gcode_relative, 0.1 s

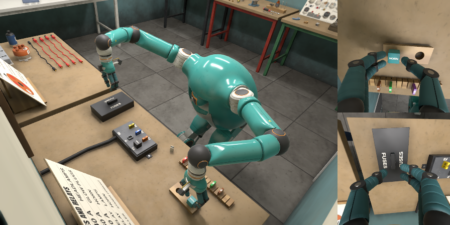R 562 -254 952, -1 8 -100, -17 98 8, 27, tips 0 -23 146, 12 22 147, -12 22 147. L 550 438 856, -1 5 -100, 13 -99 -5, 33, tips 0 25 146, 12 -25 146, -12 -24 147. Base. Camera 906 717 1641, -46 -60 -65, -82 57 6

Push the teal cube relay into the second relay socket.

T1 G91 G1 X0.0 Y0.0 Z0.0 A0.0 B0.0 C0.0 S27.4
T2 G91 G1 X0.1 Y-0.2 Z-4.1 A0.0 B0.0 C0.0 S32.7
